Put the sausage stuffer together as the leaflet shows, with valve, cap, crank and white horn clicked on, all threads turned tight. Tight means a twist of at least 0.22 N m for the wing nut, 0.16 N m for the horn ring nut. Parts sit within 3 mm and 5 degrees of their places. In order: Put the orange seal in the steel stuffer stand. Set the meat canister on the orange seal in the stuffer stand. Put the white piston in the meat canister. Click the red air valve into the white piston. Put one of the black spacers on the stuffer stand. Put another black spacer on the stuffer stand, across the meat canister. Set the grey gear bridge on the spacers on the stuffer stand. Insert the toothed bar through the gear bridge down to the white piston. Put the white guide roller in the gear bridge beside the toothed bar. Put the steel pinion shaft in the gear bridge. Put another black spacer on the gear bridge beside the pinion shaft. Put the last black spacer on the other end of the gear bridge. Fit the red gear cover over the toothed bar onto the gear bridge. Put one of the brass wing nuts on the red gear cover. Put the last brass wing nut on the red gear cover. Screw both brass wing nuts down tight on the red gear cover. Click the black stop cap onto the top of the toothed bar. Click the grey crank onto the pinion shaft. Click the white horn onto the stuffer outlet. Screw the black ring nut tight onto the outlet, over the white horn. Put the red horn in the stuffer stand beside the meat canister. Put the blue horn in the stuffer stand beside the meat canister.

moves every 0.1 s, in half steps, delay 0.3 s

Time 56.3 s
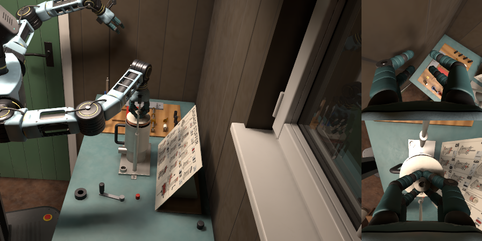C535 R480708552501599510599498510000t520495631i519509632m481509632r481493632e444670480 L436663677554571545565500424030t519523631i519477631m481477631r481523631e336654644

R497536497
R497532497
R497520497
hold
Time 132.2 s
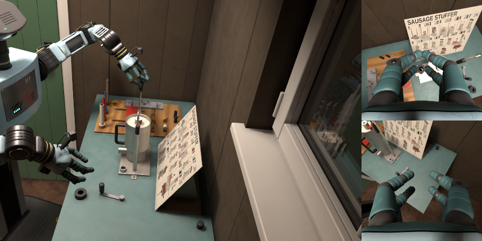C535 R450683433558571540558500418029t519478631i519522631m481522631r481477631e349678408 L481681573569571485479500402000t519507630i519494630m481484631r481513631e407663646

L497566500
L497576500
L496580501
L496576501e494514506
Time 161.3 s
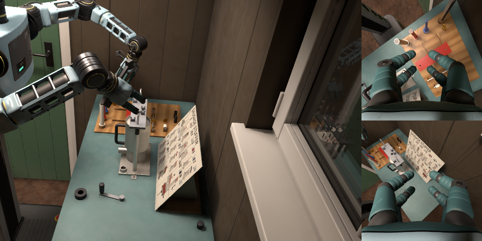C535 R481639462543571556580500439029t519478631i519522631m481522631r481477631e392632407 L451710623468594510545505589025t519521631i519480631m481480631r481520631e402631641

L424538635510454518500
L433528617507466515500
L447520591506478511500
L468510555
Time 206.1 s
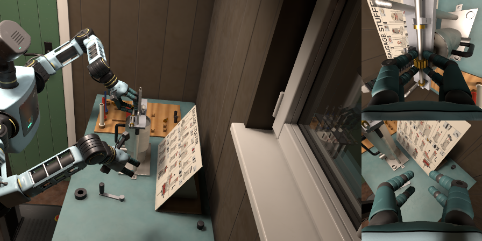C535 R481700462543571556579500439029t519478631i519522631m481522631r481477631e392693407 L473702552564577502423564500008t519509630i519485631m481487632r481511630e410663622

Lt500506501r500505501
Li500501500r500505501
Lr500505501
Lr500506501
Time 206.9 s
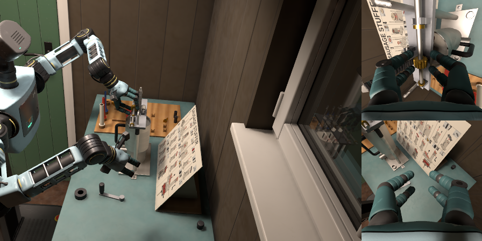C535 R481700462543571556579500439029t519478631i519522631m481522631r481477631e392693407 L473702552564577502423564500030t519523631i519477631m481477631r481524631e410663622

L449448540489484497500
L455456574480470495500
L466472609469454495500
L484494636462442493500
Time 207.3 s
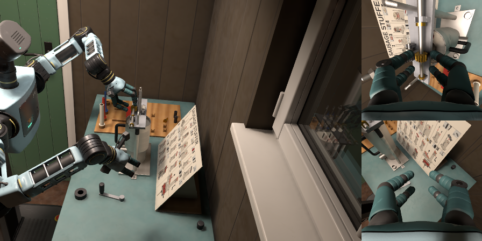C535 R481700462543571556580500439029t519478631i519522631m481522631r481477631e392693407 L469697553564576502424564498030t519523631i519477631m481477631r481524631e408661623

L506518651455434492500
L531540654450430491500e434564578
L552556649450430491500
L569570638452434489500
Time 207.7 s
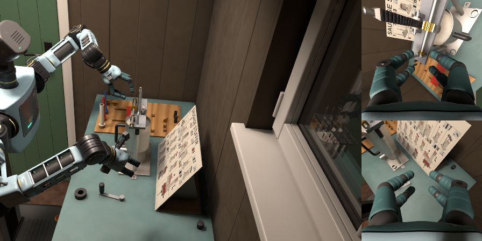C535 R481700462543571556580500439029t519478631i519522631m481522631r481477631e392693407 L464693570567574505431564467030t519523631i519477631m481477631r481523631e399664635

L580580626455436489500
L592588615457440489500
L597592606459442488500
L603596595462446488500
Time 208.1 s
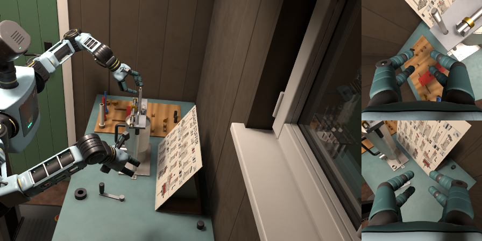C535 R481700462543571556579500439029t519478631i519522631m481522631r481477631e392694407 L473702594568573510454552428030t519523631i519477631m481477631r481523631e389675646

L606600589463448486500
L608604581465450488500e548526477
L611608575465452488500
L611610570467454488500
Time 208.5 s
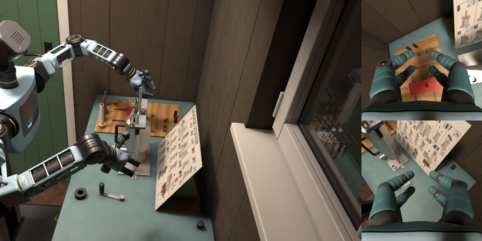C535 R481700462543571556579500439029t519478631i519522631m481522631r481477631e392694407 L490717612567572515484534407030t519523631i519477631m481477631r481523631e390682648

L608612564469456486500
L595604554473462488500
L577590544477468489500
L551566531483478492500
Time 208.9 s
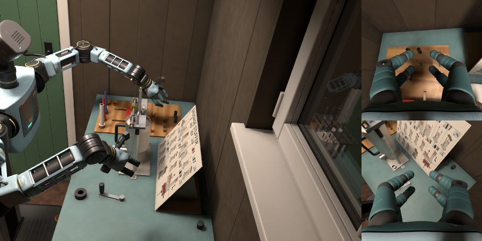C535 R481700462543571556579500439029t519478631i519522631m481522631r481477631e392693407 L509735624567572519512514402030t519523631i519477631m481477631r481523631e399687643

hold
L509514508
L500502503500498497500
hold
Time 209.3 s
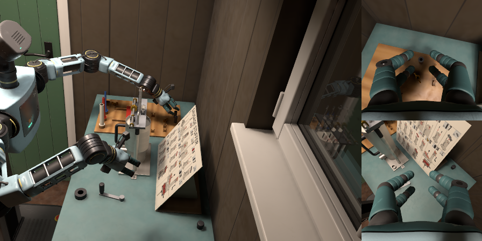C535 R481700462543571556579500439029t519478631i519522631m481522631r481477631e392693407 L521749631567572521530501404030t519523631i519477631m481477631r481523631e410694635

hold
hold
hold
hold
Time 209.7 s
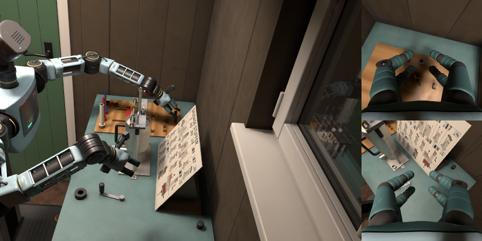C535 R481700462543571556579500439029t519478631i519522631m481522631r481477631e392693407 L522750632567571522531500405030t519523631i519477631m481477631r481523631e411696633

L499498499
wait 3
L507518504
L518536507
L524546510
L523544508
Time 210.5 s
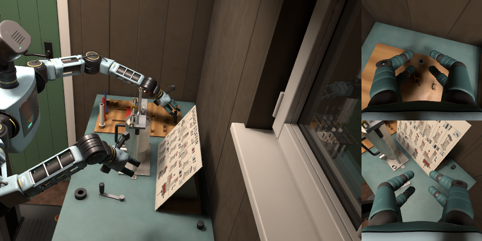C535 R481700462543571556579500439029t519478631i519522631m481522631r481477631e392693407 L522750632567571522531500405030t519523631i519477631m481477631r481523631e411696633

L518538507
L514532506
L510520504
hold
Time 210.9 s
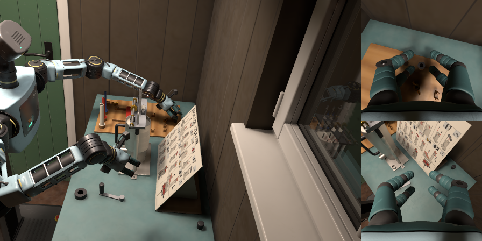C535 R481700462543571556579500439029t519478631i519522631m481522631r481477631e392693407 L526757633567571522531500405030t519523631i519477631m481477631r481523631e414699629

hold
hold
hold
Lt500495500i500505500m500505500r500495500
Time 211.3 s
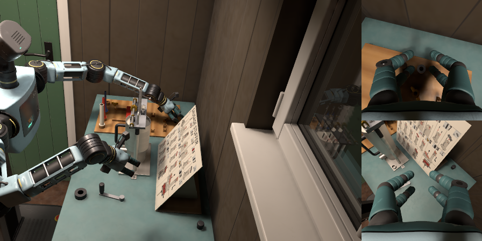C535 R481700462543571556579500439029t519478631i519522631m481522631r481477631e392693407 L528761634567571522531500405030t519523631i519477631m481477631r481523631e417703625

hold
Lt500495500i500505500m500505500r500495500
Lt500495500i500505500m500505500r500495500
Lt500495500i500505500m500505500r500495500
Lt500495500i500505500m500505500r500495500
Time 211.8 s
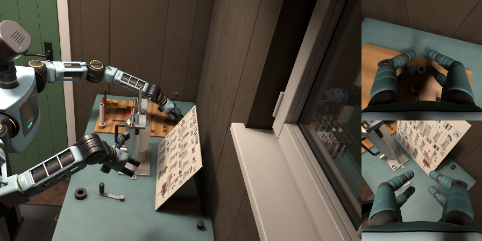C535 R481700462543571556579500439029t519478631i519522631m481522631r481477631e392693407 L528761634567571522531500405022t519519631i519481631m481481631r481520631e417703625

Lt500495500i500505500m500505500r500495500
Lt500495500i500505500m500501500r500499500
Lt500495500i500505500
Lt500495500i500505500r500500499
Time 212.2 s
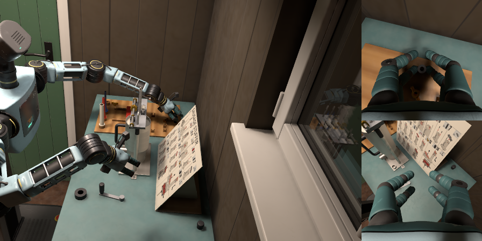C535 R481700462543571556579500439029t519478631i519522631m481522631r481477631e392693407 L528761634567571522531500405011t519514631i519486631m481485632r481515632e417703625

Lt500495500i500505500
Lt500497500i500503500m500503499r500498499
L497492500t500497498i500506497m500509497r500491497
L497482500t500492495i500513493m500517493r500483494
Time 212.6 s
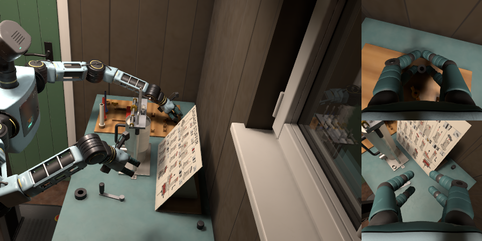C535 R481700462543571556579500439029t519478631i519522631m481522631r481477631e392693407 L528761634567571522531500405000t519507631i519492631m481484632r481516632e417703625

L497468500t500491495i500514492m500518492r500482493
L496456499t500498499i500503498m500507497r500493498
L496458499t500499500i500502499m500506498r500495499
L497470500t500500499i500502499r500495498
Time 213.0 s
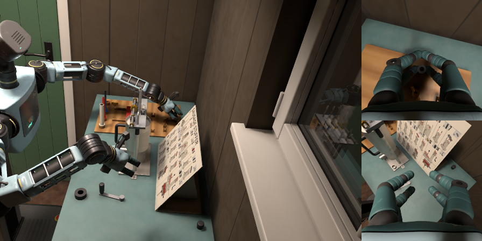C535 R481700462543571556579500439029t519478631i519522631m481522631r481477631e392693407 L528760634567571522531500405000t519505630i519494630m481486631r481514631e417702625

Lr500494498
Lt500499499
hold
hold
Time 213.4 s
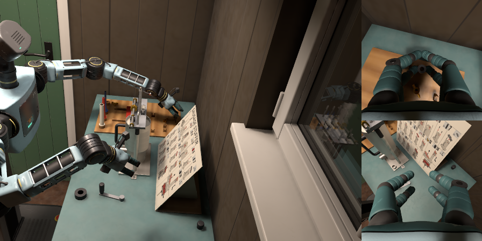C535 R481700462543571556579500439029t519478631i519522631m481522631r481477631e392693407 L528754634567571522531500405000t519506630i519493630m481486631r481515631e416699626

L486476478500504500500
L477452452499506501500t500498500i500503499
L468420424499512501500
L465400404499514501500e483444520
L465388390499518501500t500498499
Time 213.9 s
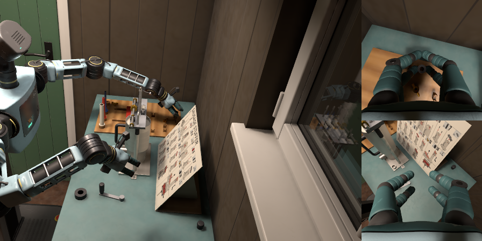C535 R481700462543571556579500439029t519478631i519522631m481522631r481477631e392693407 L528752632567571521530500405000t519507630i519493630m481486631r481515631e415699627

L465384384497520503500
L466382383497520503500
L468382382497520503500
L468382382499520501500
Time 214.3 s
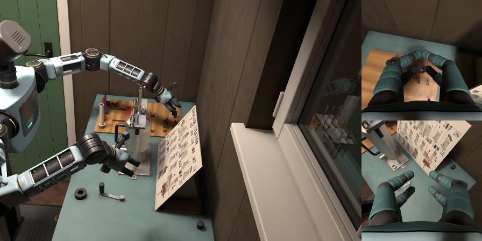C535 R481700462543571556579500439029t519478631i519522631m481522631r481477631e392694407 L523736616569571515522500402000t519506630i519493630m481486631r481515631e412690631

L466382380499522501500
L462384379499522501500
L459386379499522501500
L456388379499520501500
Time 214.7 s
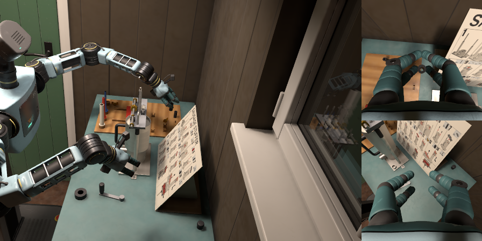C535 R481700462543571556579500439029t519478631i519522631m481522631r481477631e392694407 L518717597569572507511499401000t519506630i519493630m481486631r481515631e412682630

L452392377500520500500
L446396378500518500500
L441400378500518500500
L435404378500518500500e502446441
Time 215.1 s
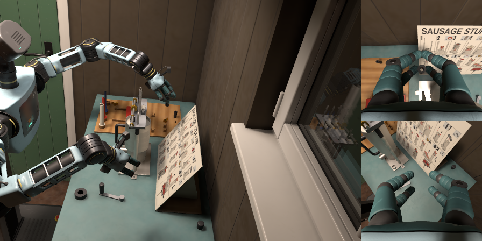C535 R481700462543571556579500439029t519478631i519522631m481522631r481477631e392694407 L512698576569572498499498400000t519506630i519493630m481486631r481515631e414674624

L429412378500518500500
L421424378501516499500
L414438379500514497500
L415464395500512497500
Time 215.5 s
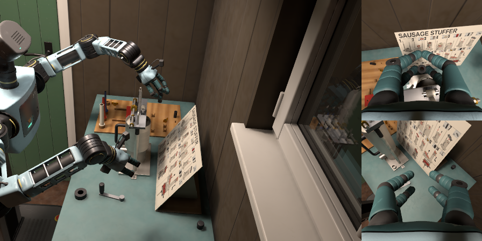C535 R481700462543571556579500439029t519478631i519522631m481522631r481477631e392694407 L502681555569572491489499401000t519506630i519493630m481486631r481515631e415666615

L426492416501510499500
L444520445
L464538468500504500500
L480534486
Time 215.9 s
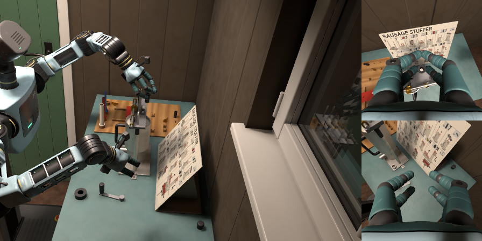C535 R481700462543571556579500439029t519478631i519522631m481522631r481477631e392694407 L489672535569571487481500402000t519506630i519493630m481486631r481515631e414658606

hold
hold
hold
L497500503
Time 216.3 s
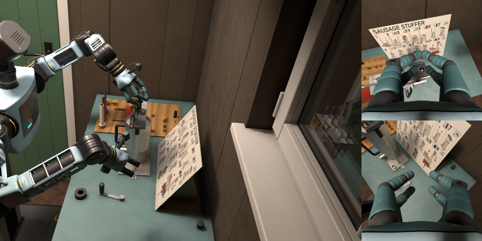C535 R481700462543571556579500439029t519478631i519522631m481522631r481477631e392694407 L484677529569571485479500402000t519506630i519493630m481486631r481515631e415658605

hold
L497504503
L497512503
L497522503
L497528503499500499500
L497534503
